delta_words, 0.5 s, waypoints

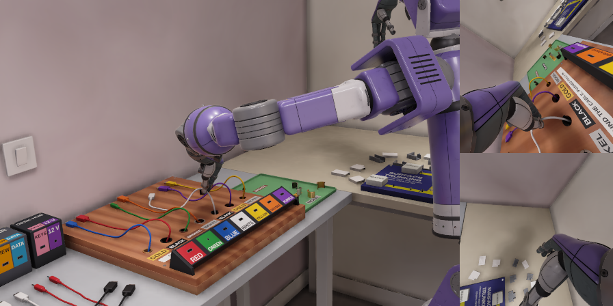R 519 208 1940, 9 88 -47, -22 47 85, 96, tips 15 -12 123, 21 106 124, 4 106 125, -13 107 122. L -89 540 1448, -24 96 15, -50 0 -86, 0, tips 15 -37 126, 17 -52 126, 6 -45 63, -10 -43 56. Base. Camera 645, -1 29 96, 100 5 0

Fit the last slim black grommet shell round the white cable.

R right 1 tipaway 0t500500500 L left 2 ccw 1 tipleft 1 open 1t501492497i501504498m500501505r500501504 B500500500
